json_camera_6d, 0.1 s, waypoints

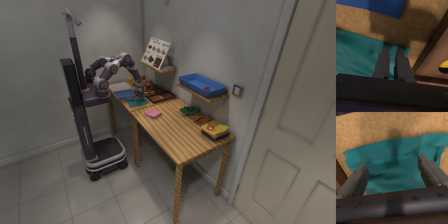R -305 -131 2000, -2 86 51, -84 26 -48, 94. L -311 -173 2146, 11 94 31, 84 -25 48, 14. Base. Camera 951, 2 -86 -50
{"right": {"position": [-0.305, -0.131, 2.000], "rotation": [0.543, 0.433, -0.720, -0.840, 0.261, -0.476], "gripper": 0.094}, "left": {"position": [-0.311, -0.173, 2.146], "rotation": [-0.528, -0.211, 0.822, 0.842, -0.253, 0.476], "gripper": 0.014}, "base": [0.000, 0.000, 0.000]}

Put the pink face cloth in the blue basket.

{"right": {"position": [-0.305, -0.132, 2.001], "rotation": [0.543, 0.433, -0.720, -0.840, 0.261, -0.476], "gripper": 0.094}, "left": {"position": [-0.319, -0.175, 2.156], "rotation": [-0.528, -0.214, 0.822, 0.843, -0.250, 0.477], "gripper": 0.014}, "base": [0.000, -0.001, 0.000]}
